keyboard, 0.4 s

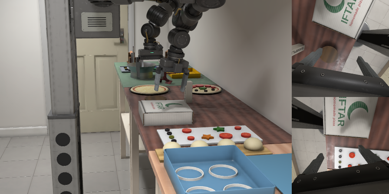R 98 367 1564, -15 99 5, 91 12 40, 110. L 22 366 1857, 0 100 -6, -97 -2 -26, 110. Base. Camera 539, 0 25 97, 100 0 0

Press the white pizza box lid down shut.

esc
